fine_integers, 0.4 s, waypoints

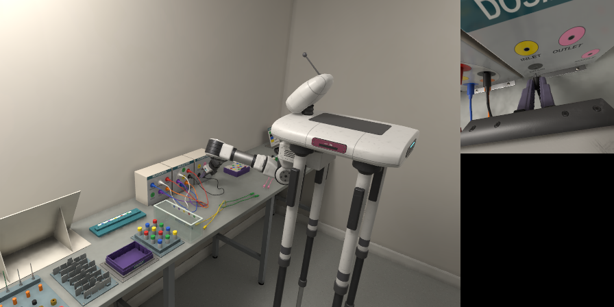R 871 -127 70, 64 -1 -77, -3 -100 -1, 12. Base. Camera -394 1360 966, 54 -76 -35, -80 -60 6
87093,-12691,7006,29541,-483,10677,1168,0,0,0

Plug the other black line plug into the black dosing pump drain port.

87791,-12886,7205,29542,-462,10673,0,7,-1,0
